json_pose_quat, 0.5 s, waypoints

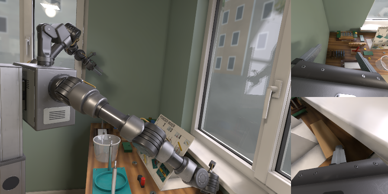R 567 -669 31, 74 39 -54, 47 -88 0, 0. L 595 326 487, 69 -43 -58, -63 -76 -18, 110. Base. Camera -303 -1018 580, 73 67 -16, 68 -72 10
{"right": {"position": [0.567, -0.669, 0.031], "rotation": [0.115, -0.851, -0.212, -0.466], "gripper": 0.000}, "left": {"position": [0.595, 0.326, 0.487], "rotation": [0.076, 0.823, -0.339, 0.449], "gripper": 0.110}, "base": [0.000, 0.000, 0.000]}

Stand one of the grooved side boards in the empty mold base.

{"right": {"position": [0.551, -0.681, 0.029], "rotation": [0.103, -0.859, -0.191, -0.464]}, "left": {"position": [0.596, 0.325, 0.486]}}
